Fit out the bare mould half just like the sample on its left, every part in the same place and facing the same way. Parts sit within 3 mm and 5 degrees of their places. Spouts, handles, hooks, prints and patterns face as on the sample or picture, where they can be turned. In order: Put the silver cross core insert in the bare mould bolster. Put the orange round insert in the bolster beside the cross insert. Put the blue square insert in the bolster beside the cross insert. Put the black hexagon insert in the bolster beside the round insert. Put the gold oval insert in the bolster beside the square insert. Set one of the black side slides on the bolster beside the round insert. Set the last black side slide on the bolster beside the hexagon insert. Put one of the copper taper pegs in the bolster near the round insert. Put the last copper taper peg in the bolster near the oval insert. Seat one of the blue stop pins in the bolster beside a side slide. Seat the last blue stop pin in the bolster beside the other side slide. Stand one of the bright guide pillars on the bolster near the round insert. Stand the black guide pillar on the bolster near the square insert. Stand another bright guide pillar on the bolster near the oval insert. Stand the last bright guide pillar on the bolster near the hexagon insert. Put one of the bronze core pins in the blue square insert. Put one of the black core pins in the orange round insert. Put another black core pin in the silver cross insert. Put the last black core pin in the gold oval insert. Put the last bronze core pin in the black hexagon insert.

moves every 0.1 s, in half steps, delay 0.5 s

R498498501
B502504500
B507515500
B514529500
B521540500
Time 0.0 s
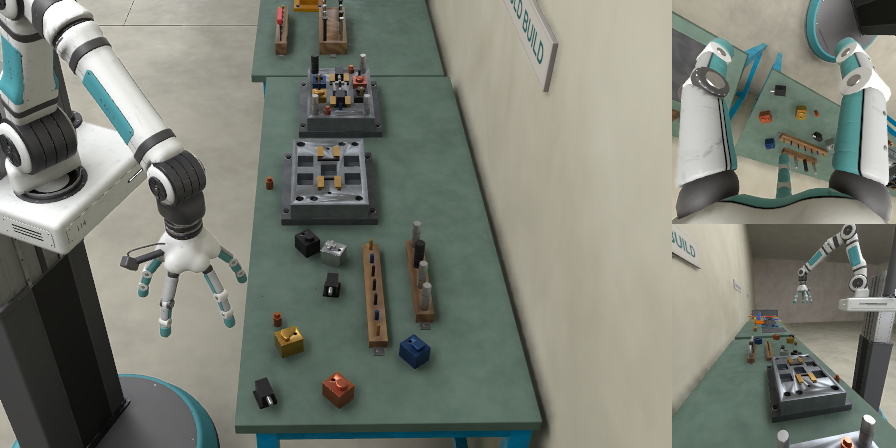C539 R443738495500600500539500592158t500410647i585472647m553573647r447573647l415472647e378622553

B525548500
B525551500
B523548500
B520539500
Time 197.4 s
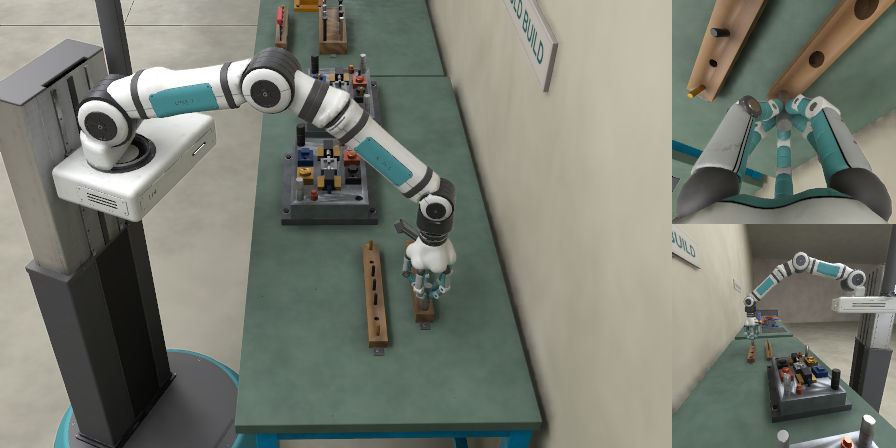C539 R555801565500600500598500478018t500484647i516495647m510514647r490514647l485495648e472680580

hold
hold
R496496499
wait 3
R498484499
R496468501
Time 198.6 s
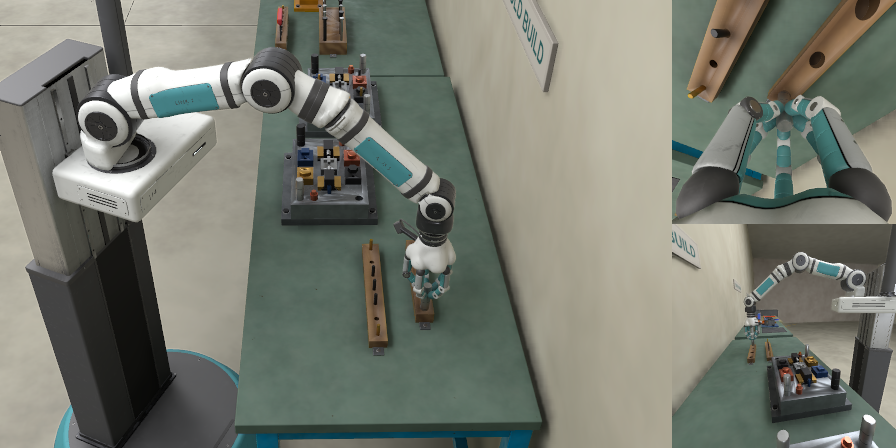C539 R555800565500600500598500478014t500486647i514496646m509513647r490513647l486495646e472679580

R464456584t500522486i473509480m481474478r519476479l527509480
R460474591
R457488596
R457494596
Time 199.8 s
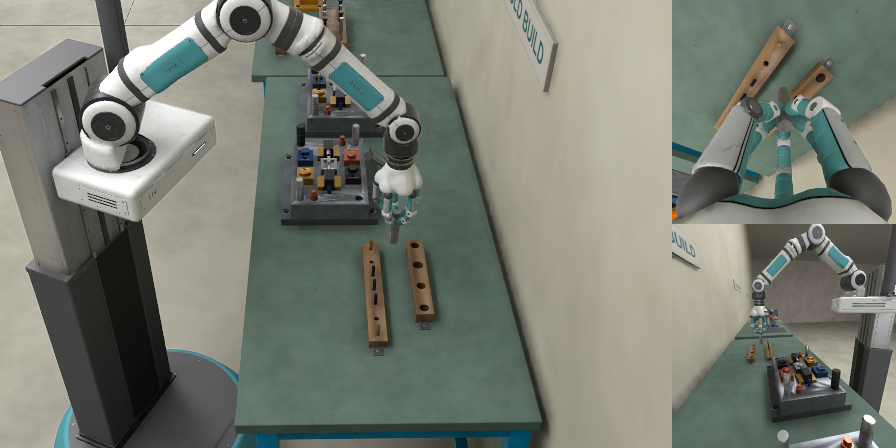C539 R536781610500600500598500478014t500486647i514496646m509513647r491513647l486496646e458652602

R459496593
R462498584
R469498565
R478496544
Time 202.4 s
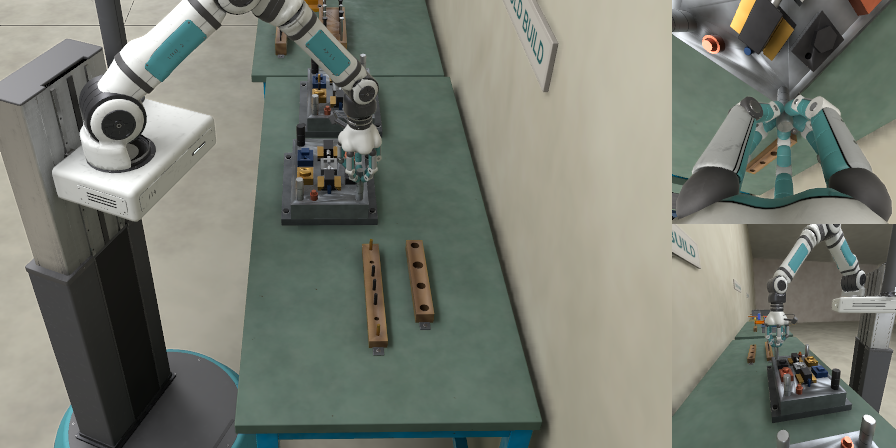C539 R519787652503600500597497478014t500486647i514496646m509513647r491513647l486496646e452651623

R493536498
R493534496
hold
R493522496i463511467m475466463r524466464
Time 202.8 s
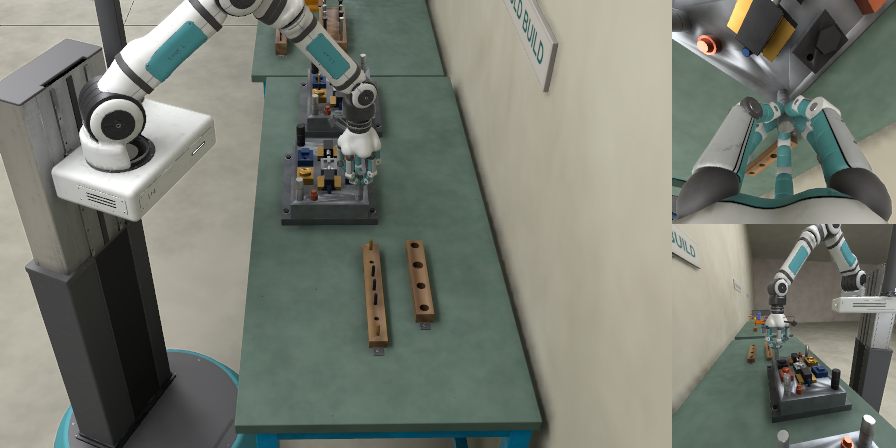C539 R518791652504600501597497478013t500487646i514496646m509513647r491513647l487496645e453653624

hold
hold
R495510497t500516490i479507486m486480485r514481485l521506486
R498500499t500501500i499500500m500500501r501500500l501500500
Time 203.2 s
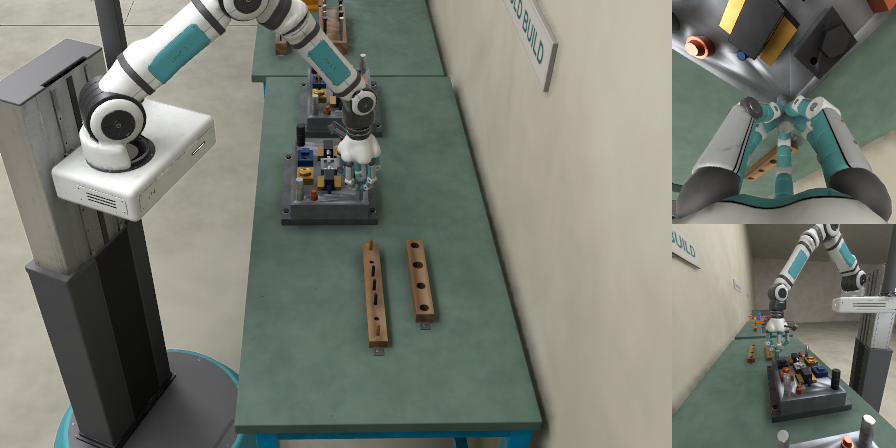C539 R518794652504600501597496478013t500487646i514496645m509513647r491513647l487496645e454655624

R498498499t500499500i501500500r500501500l500501500
Rm500500499l500500499
Rt500500499i500500499m500500499r500500499l500500499
R498496499t500500499i500500499m500500499l500500499
R498484499t500495499i504499499m502503499r498503499l496499499
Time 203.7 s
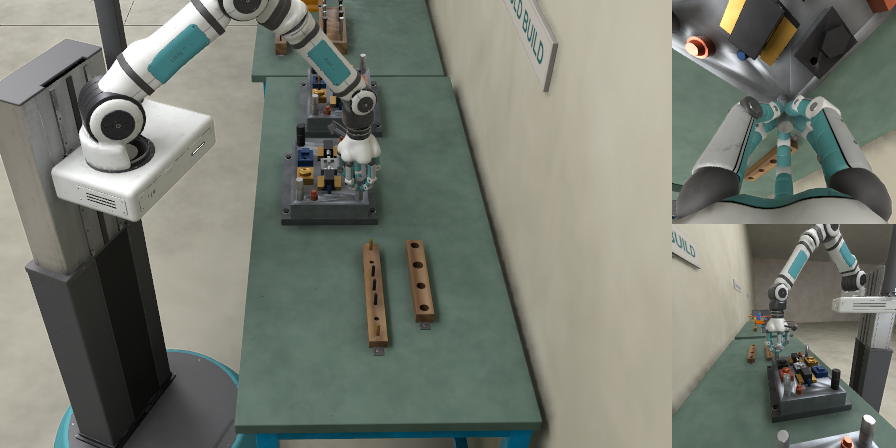C539 R518794652503600500597497478015t500486647i514496646m510513647r490513647l486496646e454655624

R497466497t500493500i506498500m503504499r497504500l494498500
R499444484t500495500m502503499r498503500
R503434466i502499501m501501500r499501500l498499501
R509448437501500502500
R516470412
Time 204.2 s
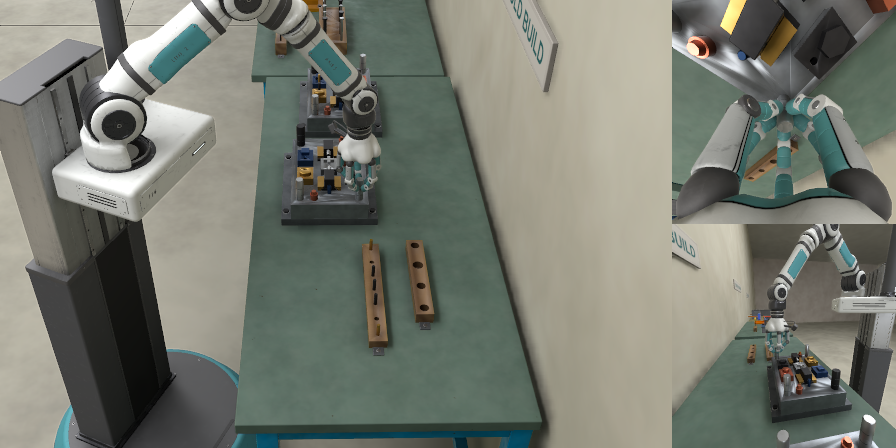C539 R518793652503600500597497478019t500484646i516495646m511515648r489515647l484495646e454654624

R519492401499500502500
R517508403499500502500
R514530413499500502500
R511552424
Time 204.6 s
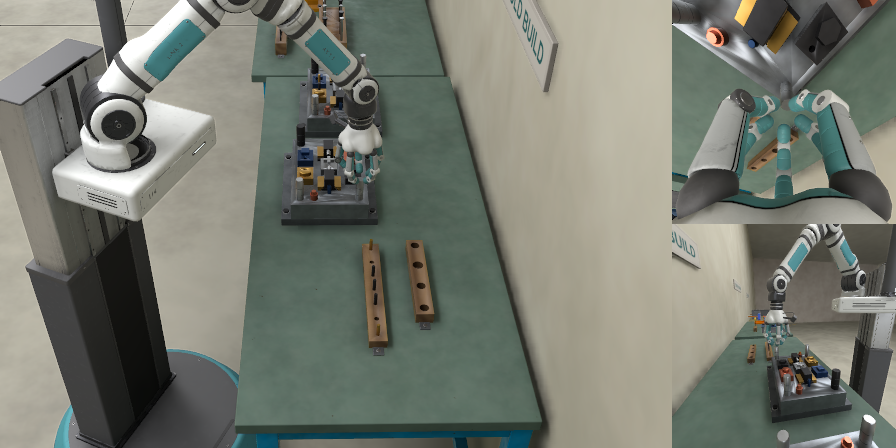C539 R519782647503600501598497478028t500478646i521494646m513518647r487518647l479494646e450647618

R507570446
R503576468
R500562485500500500500
R498540494
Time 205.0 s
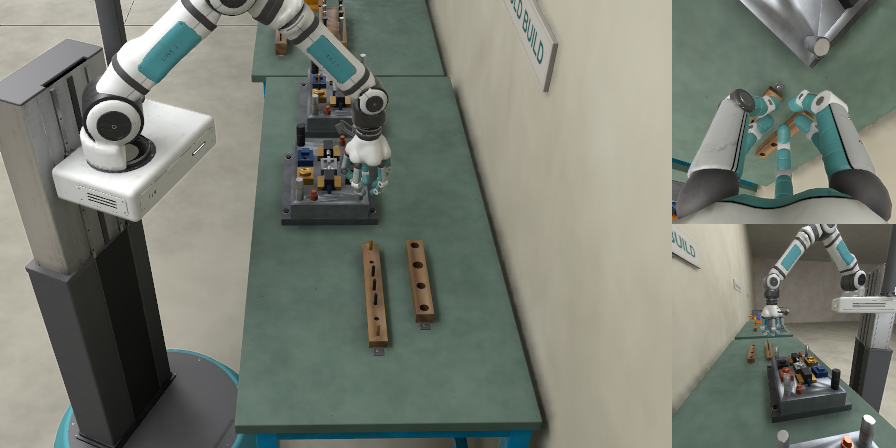C539 R523782627501600501598499478028t500478646i521494646m513518647r487518646l479494646e453648609

R497518497
R498506499
hold
hold
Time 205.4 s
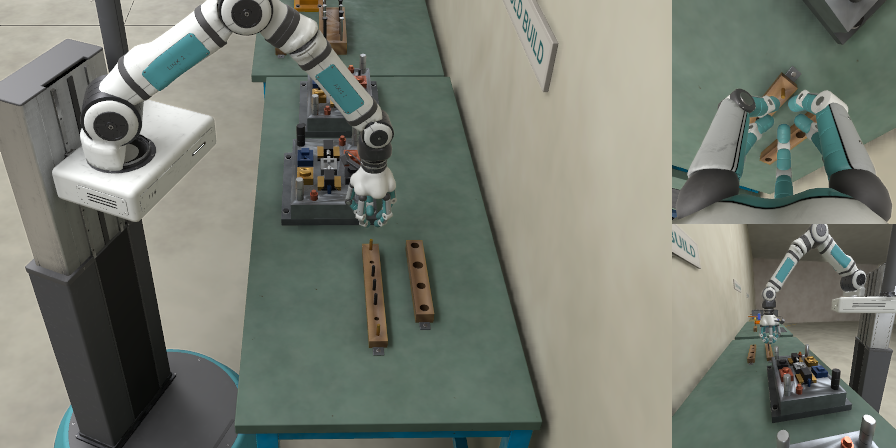C539 R525797617500600500598500478028t500478646i521494646m513518647r487518646l479494646e461657606

R498512499t500501500i499500500m499499500r501499500l501500500
R498526499t500504500i496501500m497496500r503496500l504501500
R498530501
R498528501t500504501i496501500m497496500r503496500l504501500
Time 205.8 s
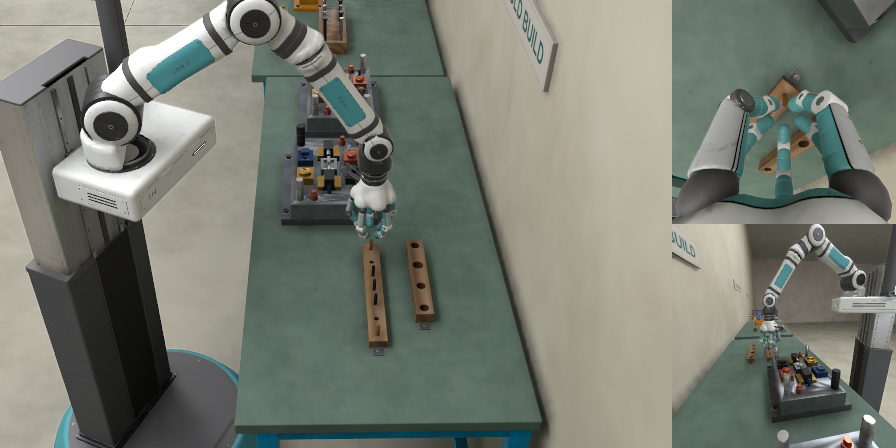C539 R525801616500600500598500478028t500478646i521494646m513518647r487518646l479494646e462659606

R498520499t500504501i495501500m497496500r503496500l504501500
R496514499t500505500m497496500r503496500l504501500
R498504499t500506500i495502500m496495500r503496500l505502500
R498500499t500506500i495502500m496495500r503496500l505502500
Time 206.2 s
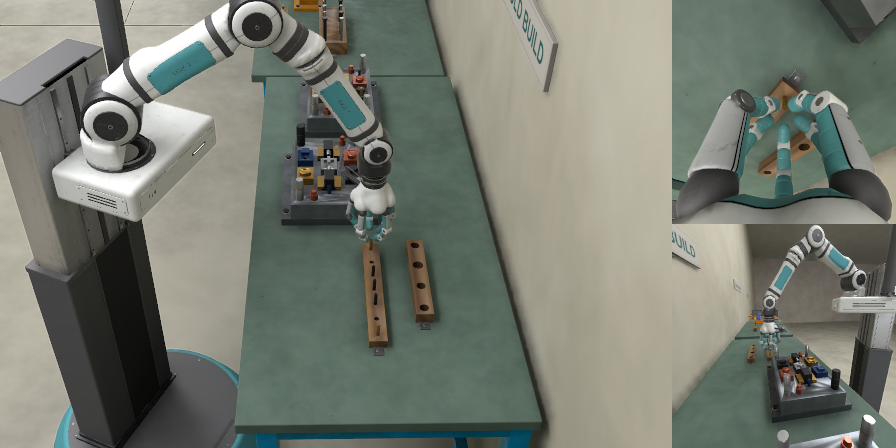C539 R525805616500600500598500478023t500481646i519494646m512516647r488516647l481494646e464662607

Rt500505500i495502500m496495500r503495500l505502500
Rt500506499i494502499m495493501r504495499l506502499
Rt500501499i493502500m498496500r501498499l507502500
Ri492502501m499498497l507502502
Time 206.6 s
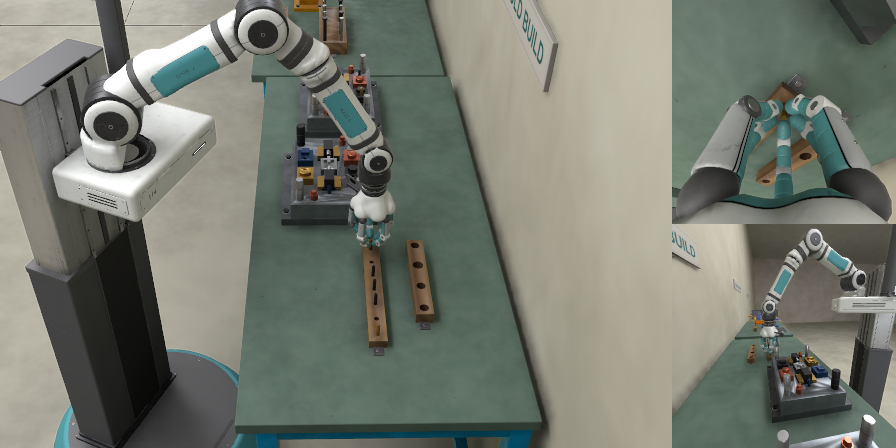C539 R525810616500600500598500478012t500486647i514495647m508511647r492511647l486495647e466664607

Rt500508496i491503496m493489493r506491495l508502495
Rt500516491i481506485m486480486r513483487l520506483
Rt500523486i472509474m480472477r519475478l530509472
Rt500523484i471510473m479471474r519474476l531510472
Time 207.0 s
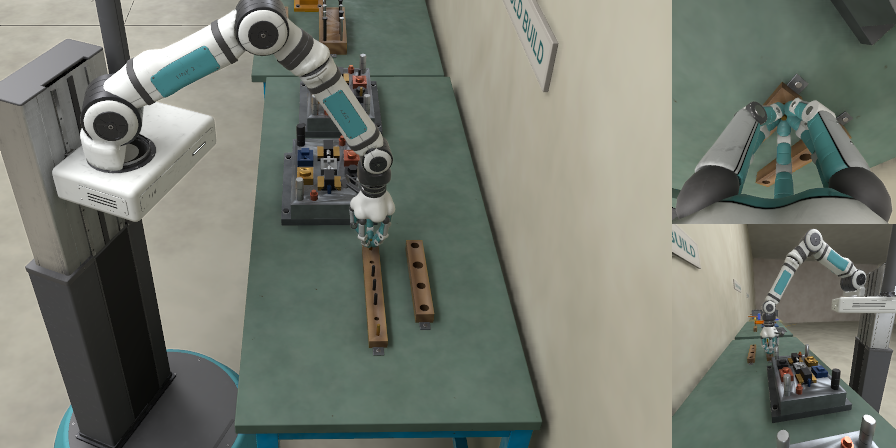C539 R526809616500600500598500478005t500490648i510497648m506509651r494509648l490497648e466664607

R496496499r519475476l529510474
R495484497i471509475m479472474l529509475
R496470499t500522485i471508476
R496446501
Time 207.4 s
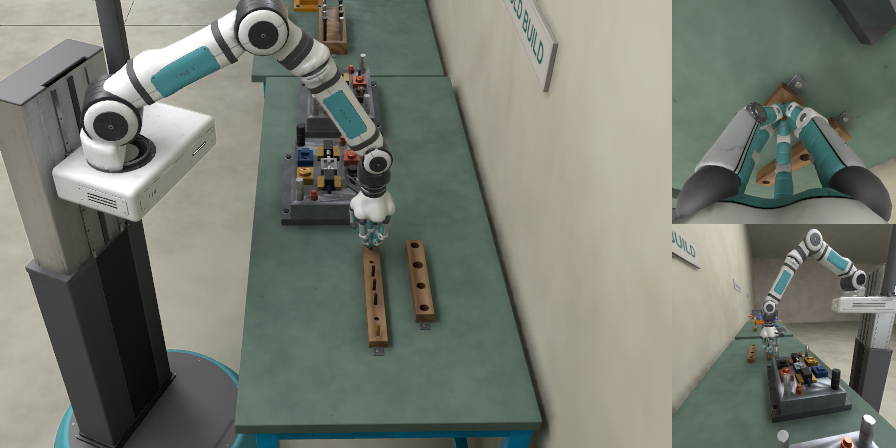C539 R526810616500600500598500478002t500491647i509497648m505507649r494507647l491497648e466664607

R493428504
R490410515
R479406529
R468416549
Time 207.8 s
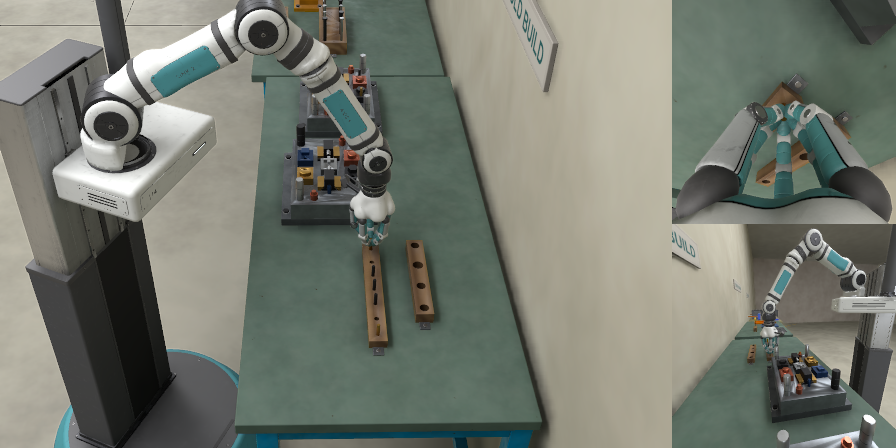C539 R526808616500600500598500478001t500491647i509498647m505507649r495507647l491497647e464662607

R459436566
R450460579
R444478587
R443490590
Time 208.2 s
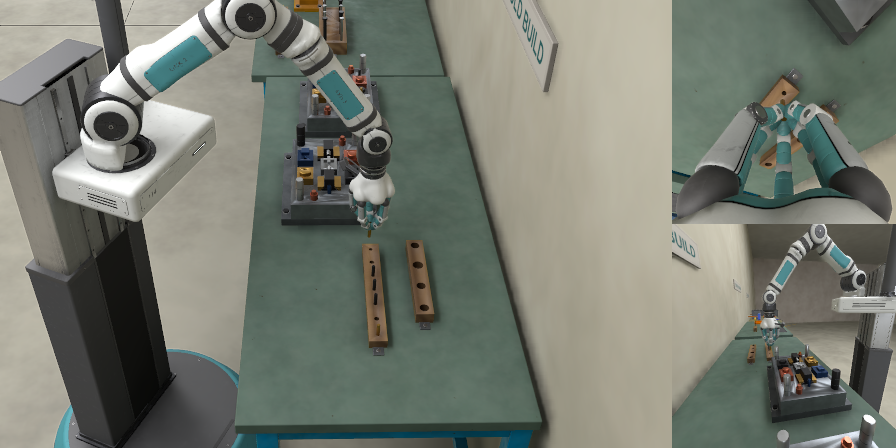C539 R524792619501600500598500478001t500491647i509498647m504507649r495507647l491497647e456650607

R444496592
R444498592
R443498590
R443498590i471507476r518476477
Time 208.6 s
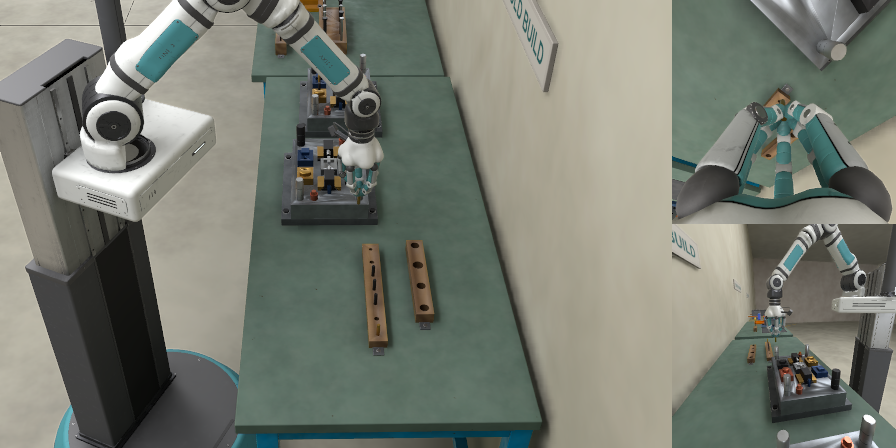C539 R515780634500600500598500478001t500491647i509498647m504507649r495507647l491497647e446643614

R443498590
R444498592
R444500592
R446502587
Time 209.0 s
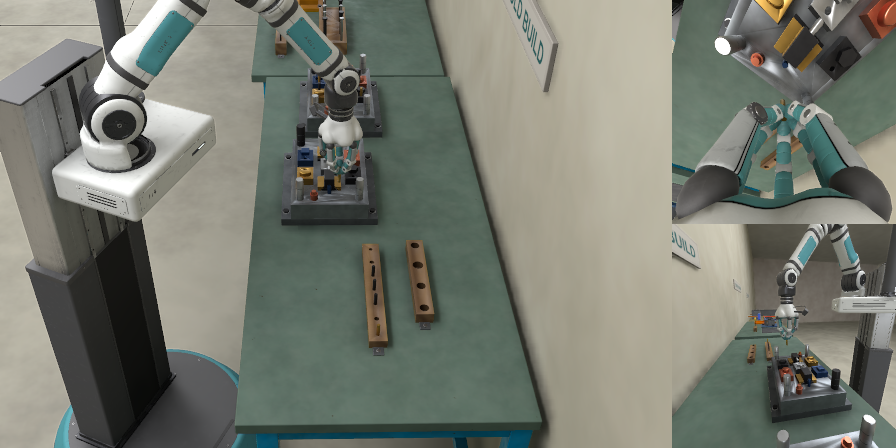C539 R503779654500600500598500478001t500491647i509498647m504507649r495507647l491497647e441641623

R452506577
R467518549
R482528524
R493520506
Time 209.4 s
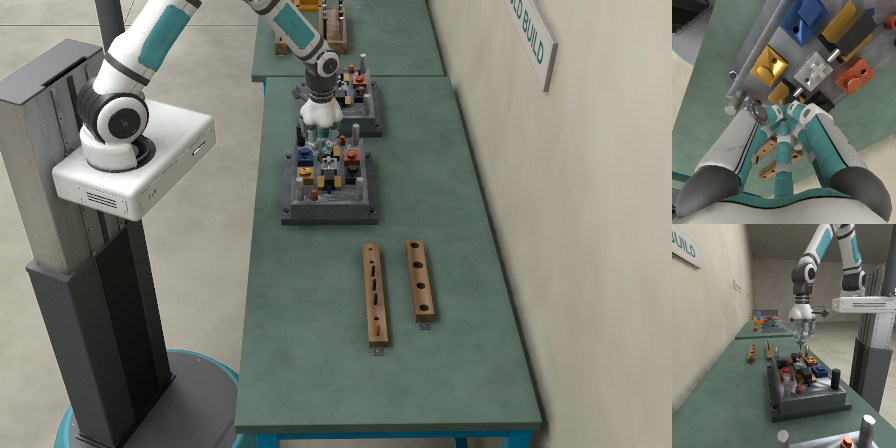C539 R491779674500600500598500478001t500491647i508498647m504507649r495507647l491497647e435642633

hold
hold
R499498496500500500500i471507476m480473475l530510474
hold
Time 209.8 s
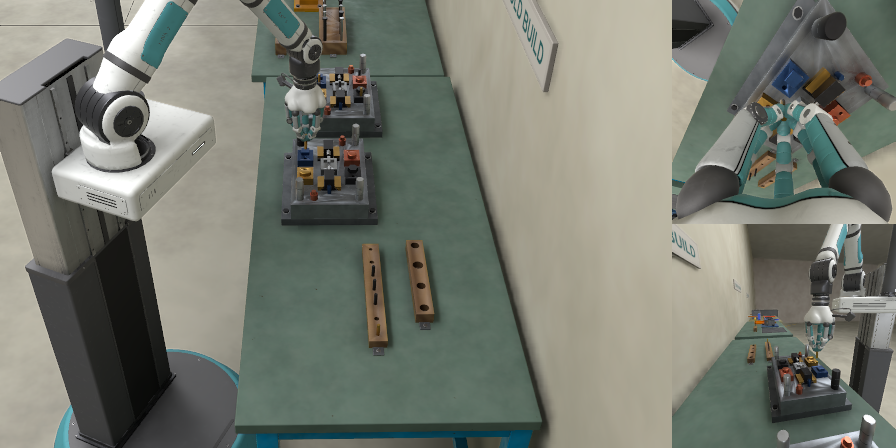C539 R483783688500600500597500478001t500491647i508498647m504507649r495507647l491497647e434645640

R499504498501500498500
R499510498501500496500
R497514497
R498516499
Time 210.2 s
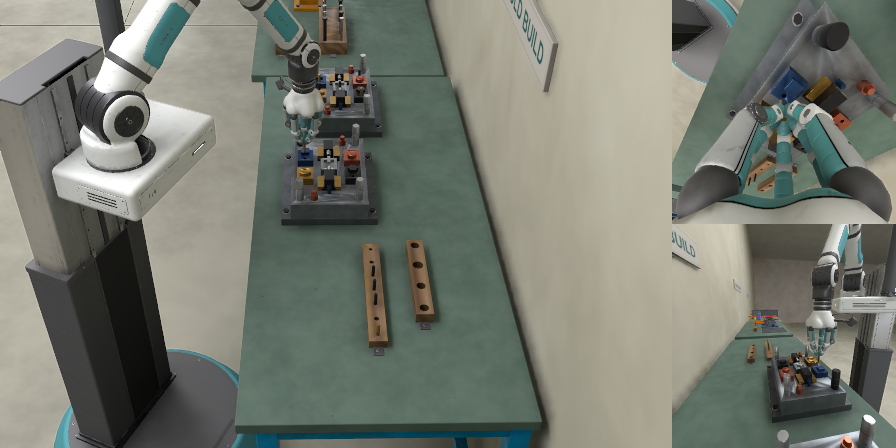C539 R482784689500600500598500478001t500491647i508498647m504507649r495507647l491497647e434646640

R498514499
R499512498
R499510498
R499508498
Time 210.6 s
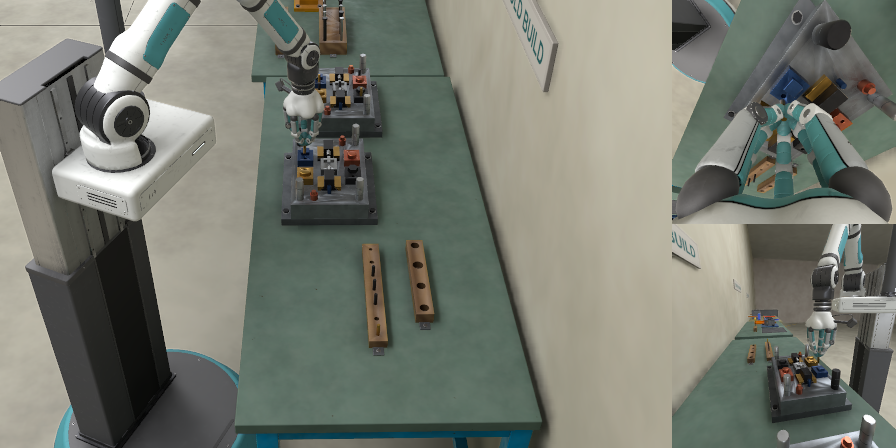C539 R482786689502600500597498478001t500491647i508497647m504507649r495507647l491497647e434646641

hold
hold
R497494497
R497484497
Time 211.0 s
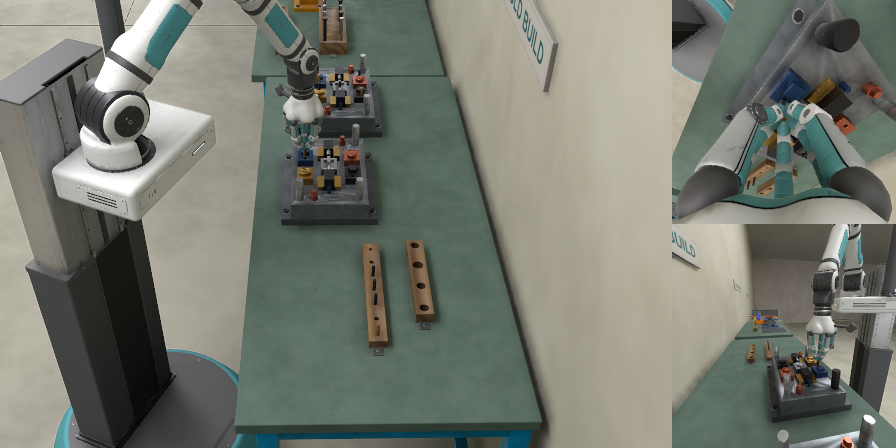C539 R482790689502600500597498478001t500491647i508497647m504507649r495507647l491497647e435648642

R498476499
R498474499
R498482499
hold
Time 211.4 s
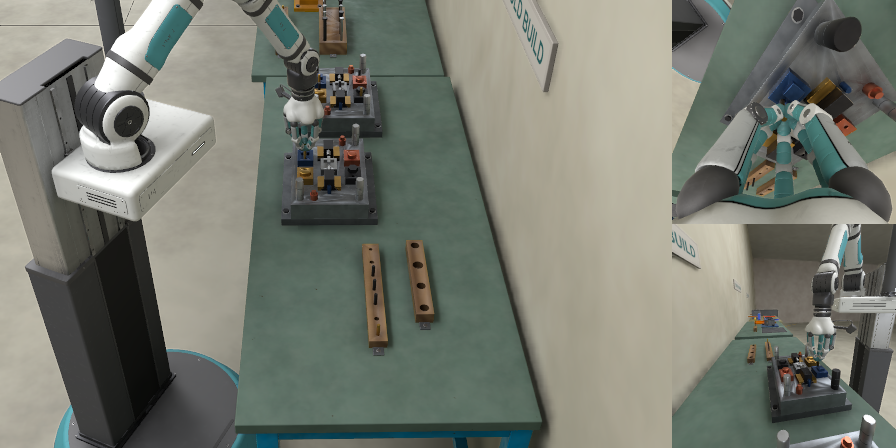C539 R483790689502600500597498478001t500491647i508497647m504507649r495507647l491498647e435648642

hold
hold
Rt499522486m479473475r518476478l530509474
hold
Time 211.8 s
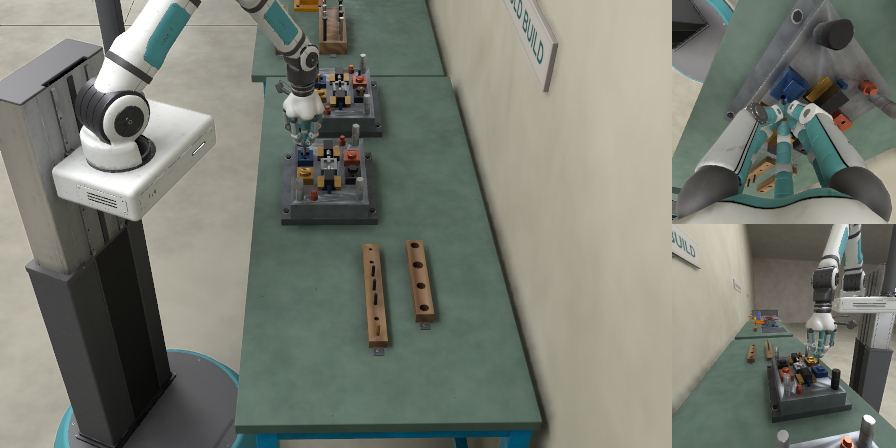C539 R482785689502600500597498478001t500491647i508497647m504507649r495507647l491498647e434646640

hold
R499500498
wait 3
R497500497501500498500
R497504497503500497500
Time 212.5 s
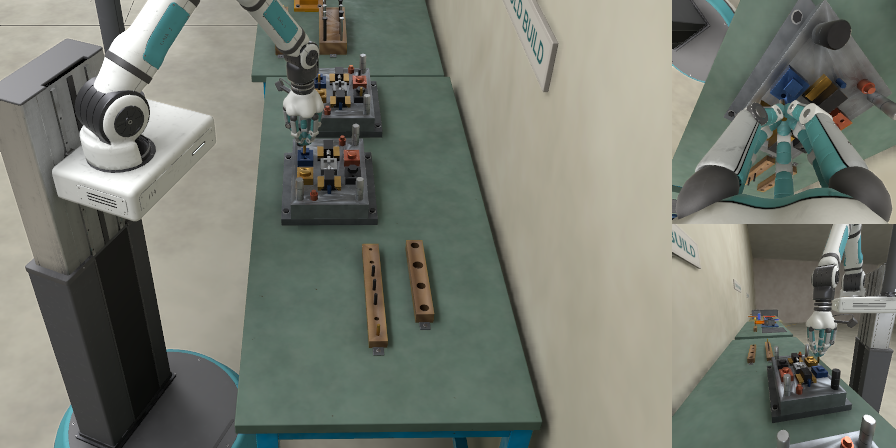C539 R482785689502600500597498478001t500491647i508497647m504507649r495507647l491497647e434646640

R497510497
R499514498
R499514498
R499512498
R498510499
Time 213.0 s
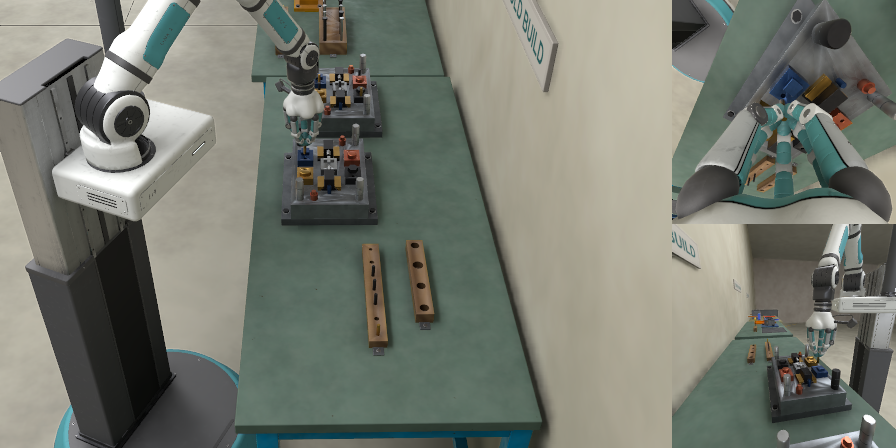C539 R482786689503600501597497478001t500491647i508497647m504507649r495507647l491497647e434646640

R498508499
R498506499
Rt499522485i470507475l531509473
hold
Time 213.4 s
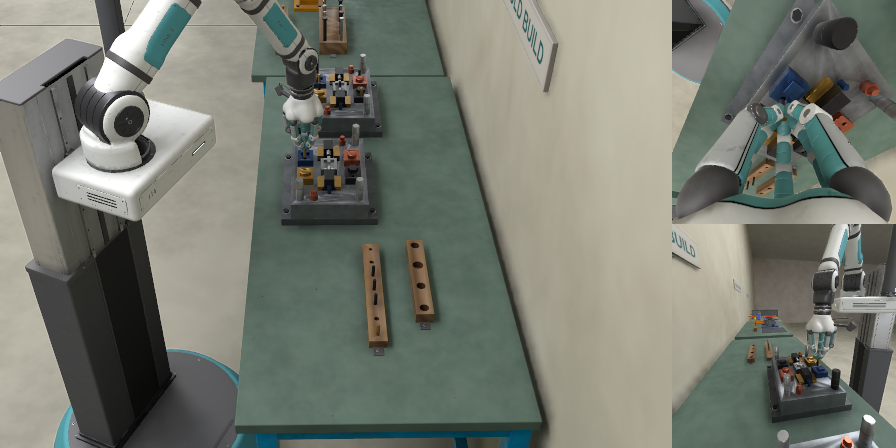C539 R483789689503600502597497478001t500491647i508497647m504507649r495507647l491497647e435647641

R497506497
R497504497
R497496497
R497484497
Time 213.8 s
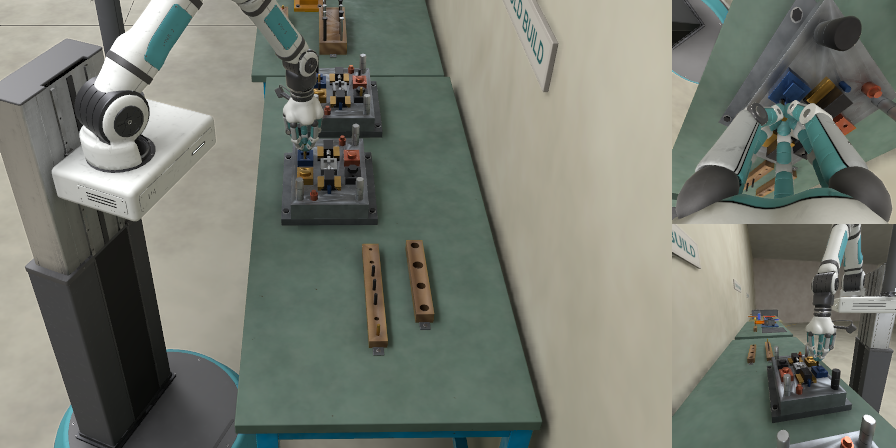C539 R483790689503600502597497478001t500491647i509497647m504507649r495507647l492497647e435648642

R498476499
R498474499
R497484497
hold
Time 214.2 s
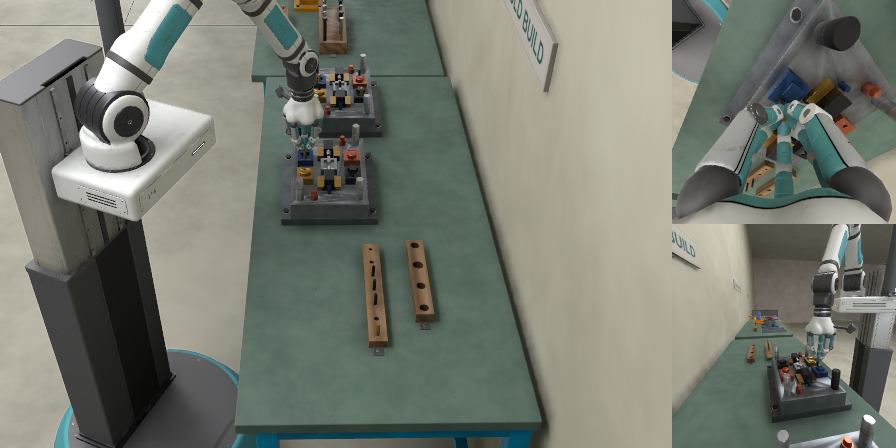C539 R483790689503600502597497478001t500491647i509497647m504507649r495507647l492497647e435648642

hold
hold
R499500498501500498500
R499504498501500496500
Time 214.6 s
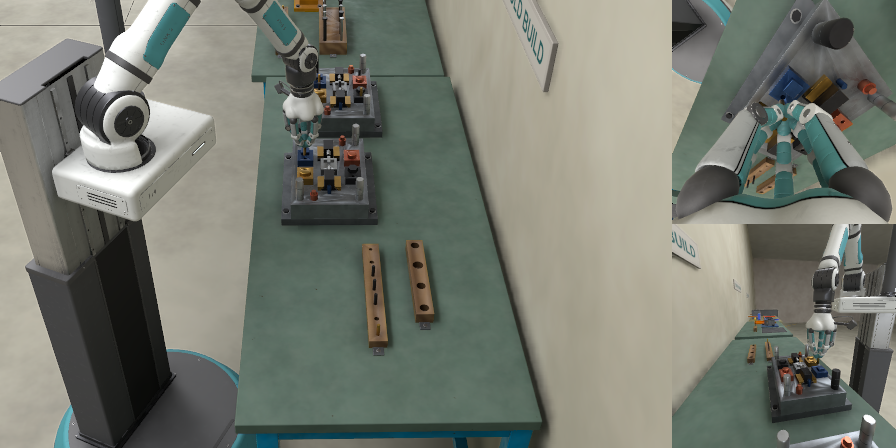C539 R482786689503600502597497478001t500491647i508497647m504507649r495507647l492497647e433645640

R497510497499500496500
R497514497
R499514498
R499512498
R498510499
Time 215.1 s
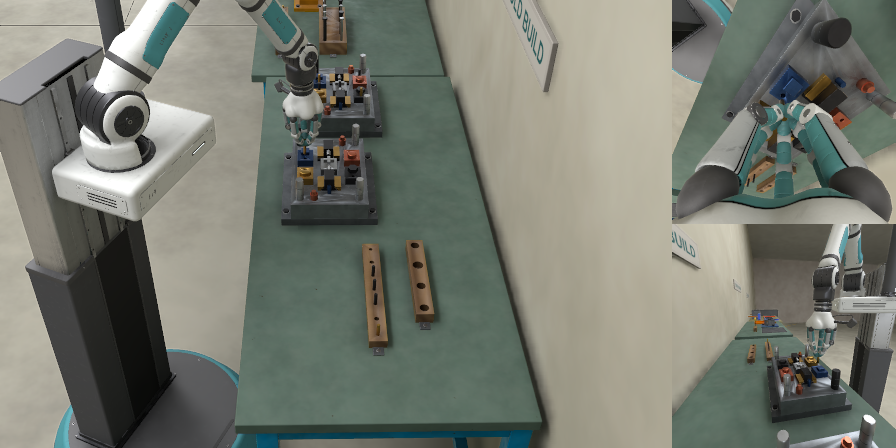C539 R483786688504600502597496478001t500491647i508497647m504507649r495507647l492497647e433645640

R498508499t499522486r517477479
R498506499t499522486
Rt499522485
R499506496
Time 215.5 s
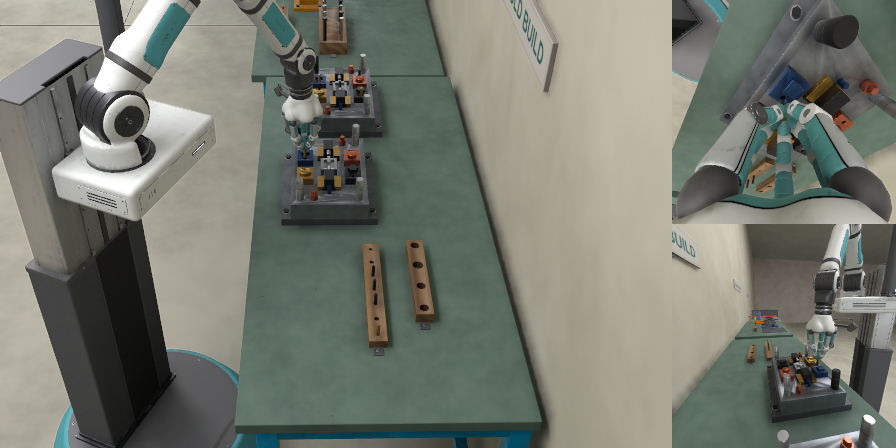C539 R483789688505600501597495478001t500491647i508497647m504507649r495507647l492497647e434647641

hold
hold
R497496497
R497486497
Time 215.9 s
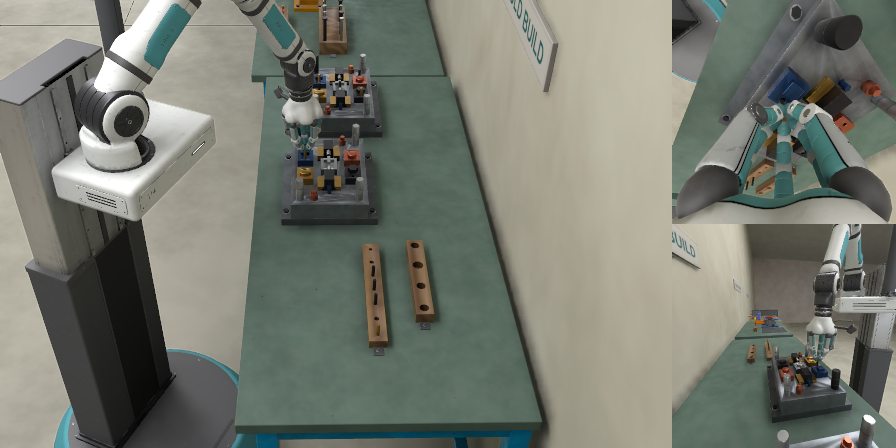C539 R483790689506600501597495478001t500491647i509497647m504507649r495507647l492497647e435647642

R499476498t499522485m480472475
R499474498t499522485
R498482499t499522485
Rt499522485i470508474
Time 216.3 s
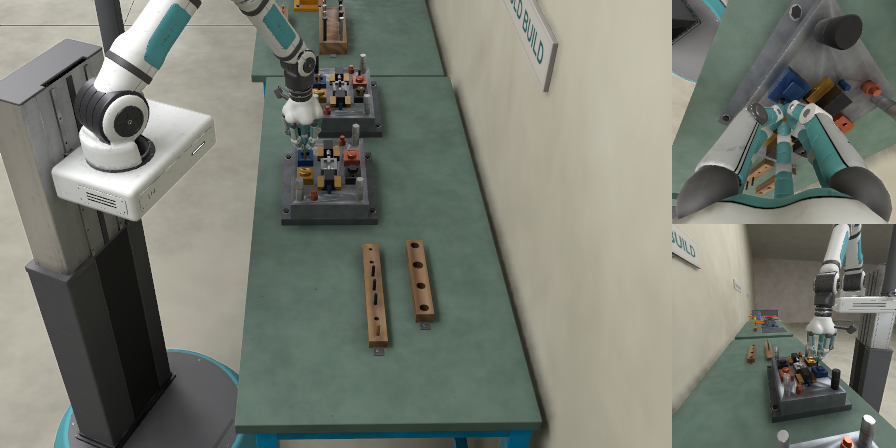C539 R483790688506600501597495478001t500491647i508497647m504507649r495507647l492497647e434647642

Rt499522485
Rt499522485
Rt499522485
R498502499501500498500t499522485
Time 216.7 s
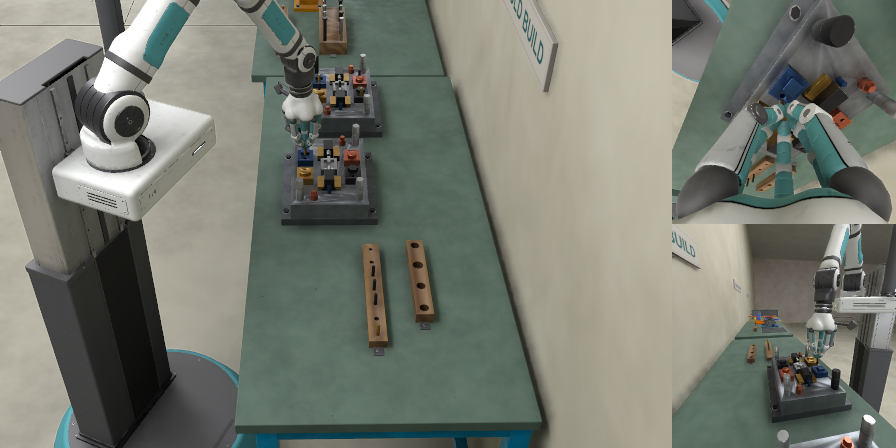C539 R483786688505600501597495478001t500491647i509497647m505507649r495507647l492497647e433645640

R496506501t499522485
R494510502t499522485
R498514501t499522485
R499514498t499522485
R499510498t499522485
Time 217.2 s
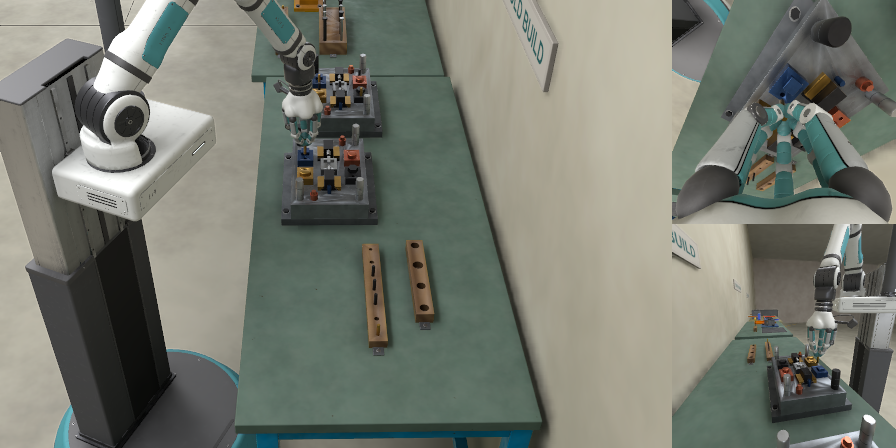C539 R483785688506600501597495478001t500491647i509497647m505507649r495507647l492497647e433645640

R498510499t499522485
R498510499t499522485
Rt499522485
Rt499522485
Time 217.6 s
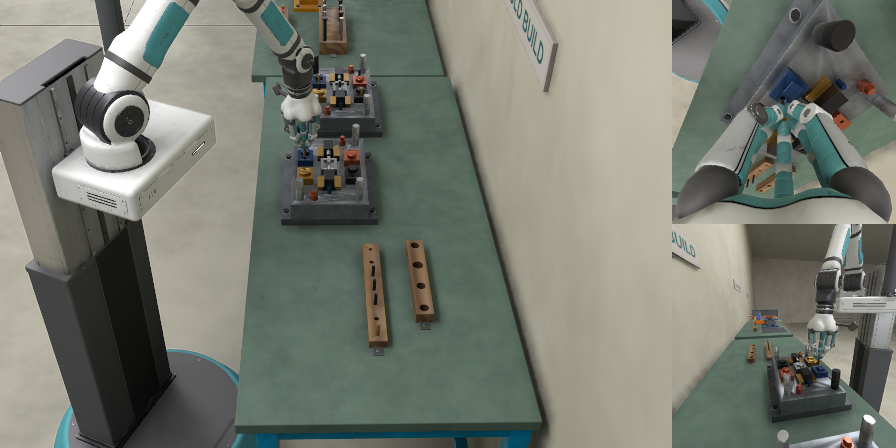C539 R482788689506600502597494478001t500491647i509497647m505507649r495507647l492497647e434646641

Rt499522485r516477479
Rt499522485
R498500499t499522485
R497508497t499522485
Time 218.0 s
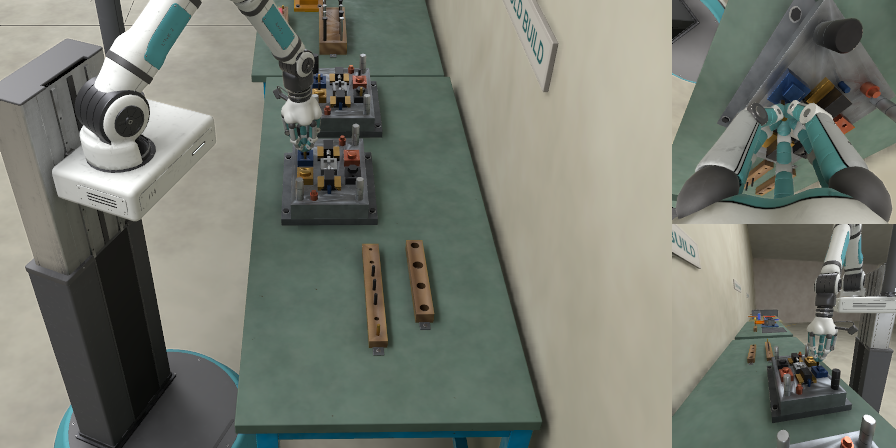C539 R482791689506600502597494478001t500491647i509497647m505507649r495507647l492497647e434648642

R497518497t499522485
R497522497t499522485
R497522497t499522485
R497516497t499522485
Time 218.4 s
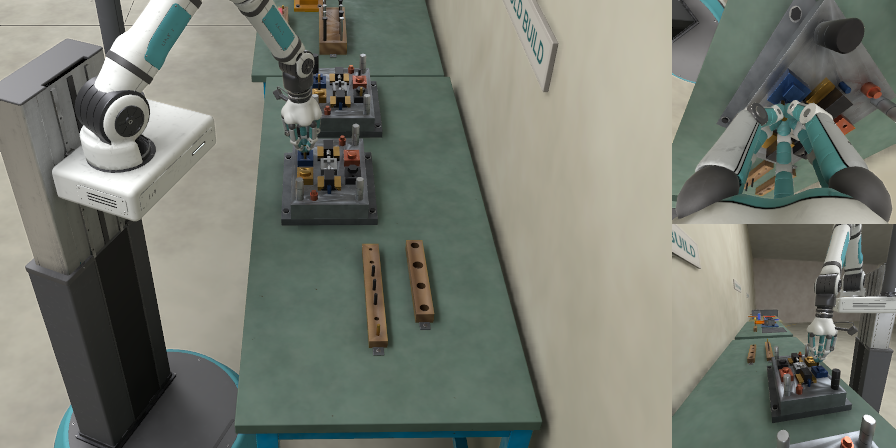C539 R482791689507600502597494478001t500491647i509497647m505507649r495507647l492497647e434648642

Rt499522486i470508475r516477480
Rt499522486
Rt499522486
R495508497t499517489i476506482m484478482r513482486l524507481
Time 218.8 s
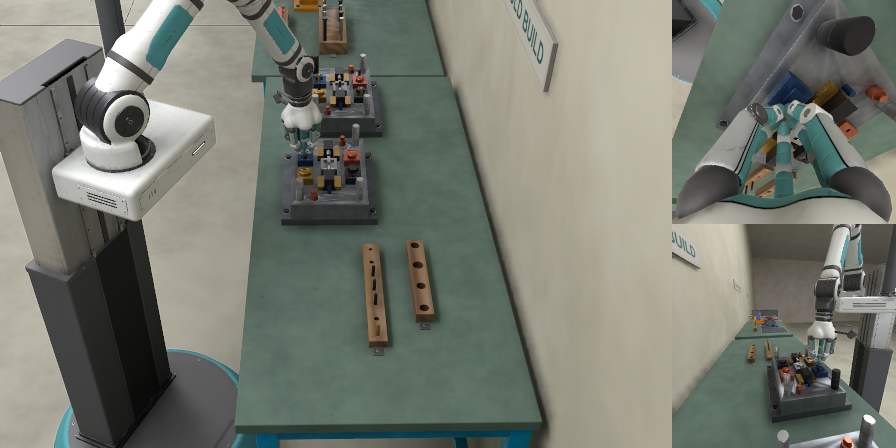C539 R482794689507600502597494478001t500491647i508497647m504507649r495507647l492497647e436650644

R498504499t500506497i491502495m494492495r505494496l509502495
R499500498t500499500i500499500m500500499r500500499l499500500
Ri501500500m501501499r500500499
R498500499t500500499r500500499l500500499
Rt500500499i500500499m500501499l500500499
R499496498t500497499i502499499m501502498r499502499l498499499
R499482498t500494499i506497499m505506498r496505499l494498499
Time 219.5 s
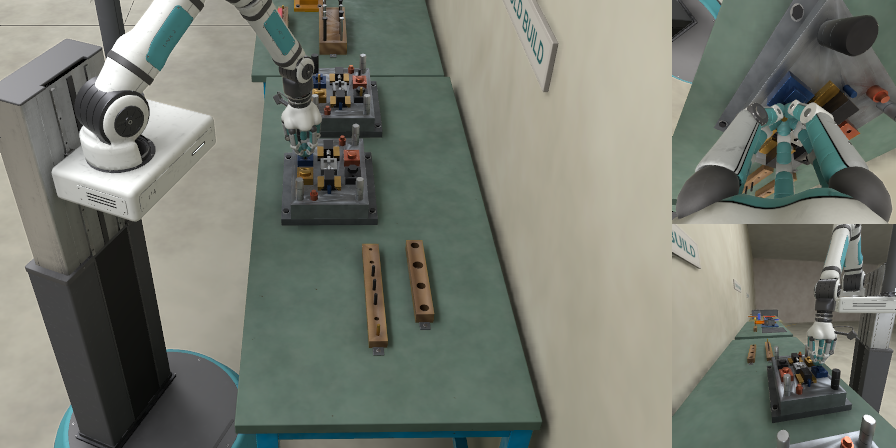C539 R482794689507600502597494478004t500490648i510497648m505508650r494508647l490497647e436650643

R500464494t500491499i510496499m507508497r494508499l491497499
R512456469t500491500i510496500m506507499r494508500l491497500
R524458441t500495500i505498500r496505501l494498501
R536472418m501501501
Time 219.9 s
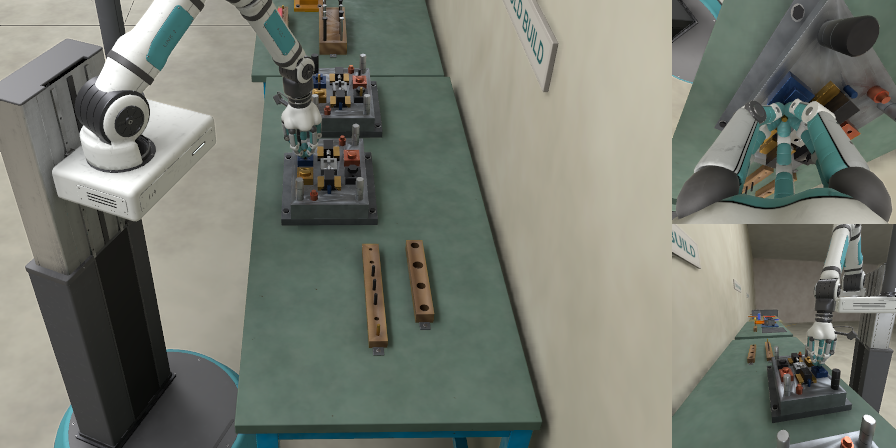C539 R482794689506600502597494478007t500488647i511497647m506510648r493509647l489497647e436650643

R541488407498500501500
R542498402499500502500
R544500402499500502500
R542498402
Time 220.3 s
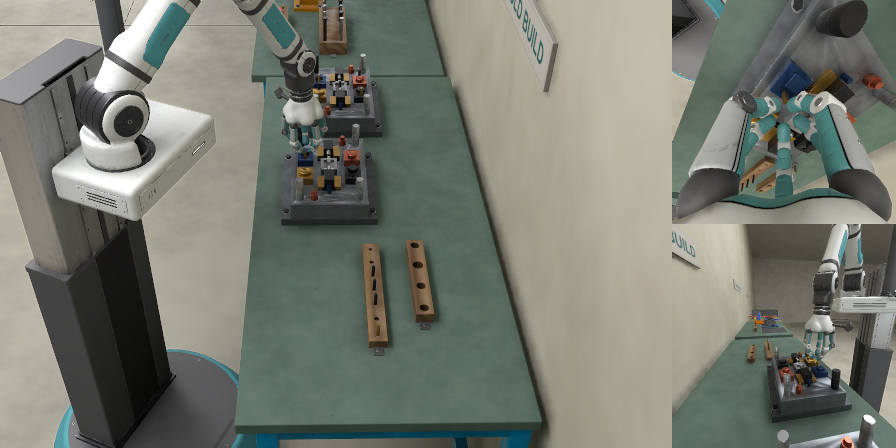C539 R485786682507600502597494478027t500479646i521493646m512518646r488517646l480494646e434644637

R542498402498500501500
R543498404499500502500
R543498404
R543498404499500502500
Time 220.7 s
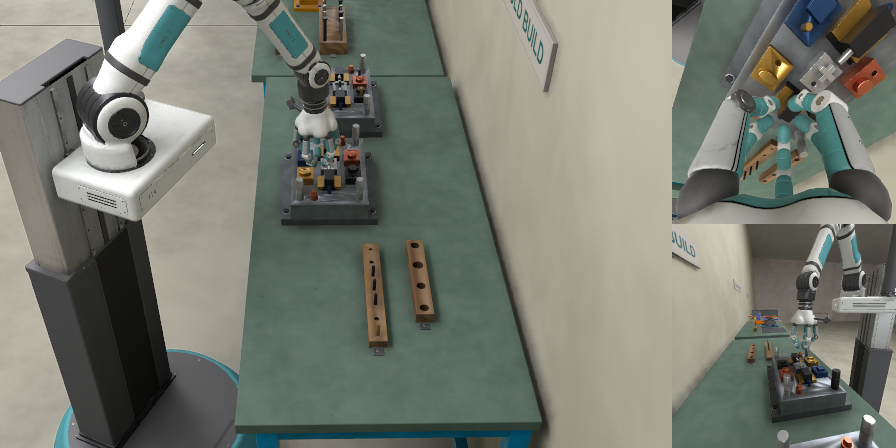C539 R495785662505600502597496478027t500479646i521493646m512517647r487518647l479494646e439642627

R540498403
R540498403498500501500
R542498402498500501500
R540498403
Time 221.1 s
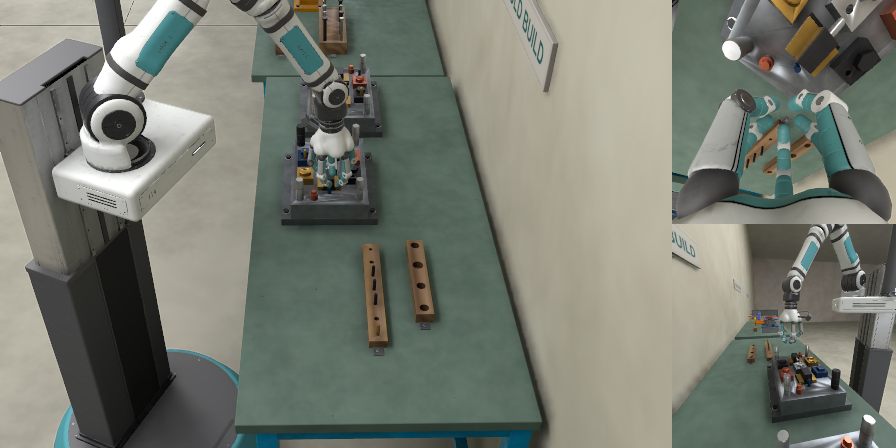C539 R504785641503600502597497478027t500479646i521493646m512517647r487518647l479494646e444642617

R541500405499500502500
R541510407
R538524410
R529546429
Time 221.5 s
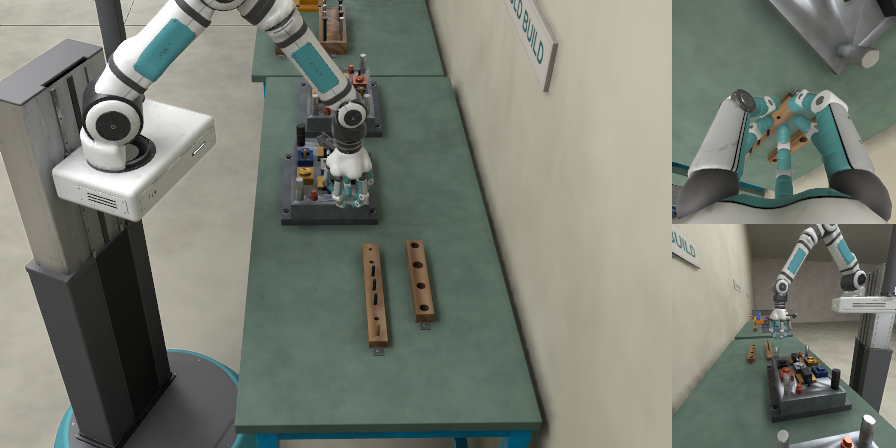C539 R514785620502600501598499478027t500479646i521493646m512517647r487518647l479494646e449643607

R519564451498500501500
R509562474
R502544491
R498520499
